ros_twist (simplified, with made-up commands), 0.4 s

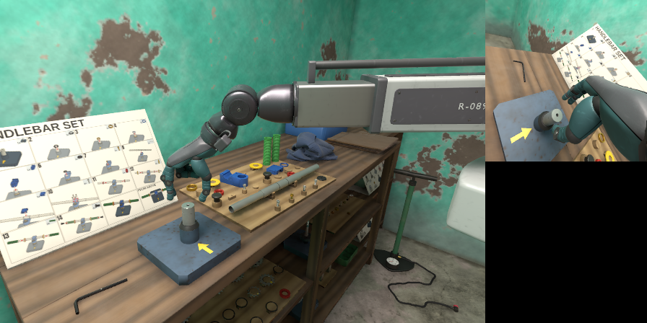R 478 563 141, 2 0 -100, 67 74 2, 54, tips 15 13 122, 24 82 124, 6 83 123, -8 32 79, -18 33 70. Base. Camera -53 769 433, 78 -51 -36, -55 -84 2

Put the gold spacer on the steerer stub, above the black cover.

twist: {linear: {x: 0.108, y: -0.049, z: -0.026}, angular: {x: -0.01, y: 0.00, z: -0.14}}
gripper: {position: 0.049}
thumb: {thumb_x: 0.000, thumb_y: 0.011, thumb_z: 0.000}
index: {index_x: 0.000, index_y: 0.002, index_z: 0.000}
middle: {middle_x: 0.000, middle_y: -0.010, middle_z: 0.000}
ring: {ring_x: 0.000, ring_y: 0.000, ring_z: 0.000}
little: {little_x: 0.000, little_y: 0.000, little_z: 0.000}
cmd_vel: {linear: {x: 0.000, y: 0.000}, angular: {z: 0.000}}
